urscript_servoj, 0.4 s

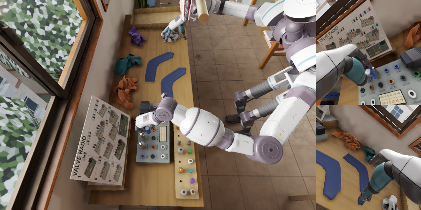R joints 87 58 -39 119 -123 92 -135, 708 -295 1051, 0 0 -100, 100 0 0, 119, tips 21 -14 152, 30 130 154, 6 130 155. L joints 103 48 -59 81 56 -74 33, 925 359 995, -1 0 -100, -100 -7 1, 19, tips 21 -37 153, 34 -76 155, 9 -77 155. Torso joints 397. Base. Camera 817 735 1867, 4 -51 -86, -100 4 -7
servoj([1.5267, 1.0145, -0.6823, 2.0802, -2.1497, 1.6108, -2.3602]) # right
rq_move(0) # right
set_thumb([0.021, -0.014, 0.152]) # right
set_index([0.030, 0.130, 0.154]) # right
set_middle([0.006, 0.130, 0.155]) # right
servoj([1.7892, 0.8298, -1.0304, 1.4123, 0.9711, -1.2911, 0.5675]) # left
rq_move(214) # left
set_thumb([0.021, -0.037, 0.153]) # left
set_index([0.034, -0.076, 0.155]) # left
set_middle([0.009, -0.077, 0.155]) # left
set_torso([0.397])
set_base([0.000, 0.000, 0.0000])

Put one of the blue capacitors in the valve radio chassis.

servoj([1.5252, 1.0150, -0.6817, 2.0818, -2.1494, 1.6092, -2.3587]) # right
servoj([1.7803, 0.7256, -1.0585, 1.3335, 0.9126, -1.2475, 0.5959]) # left
rq_move(246) # left
set_thumb([0.022, -0.047, 0.150]) # left
set_index([0.033, -0.071, 0.153]) # left
set_middle([0.009, -0.072, 0.152]) # left
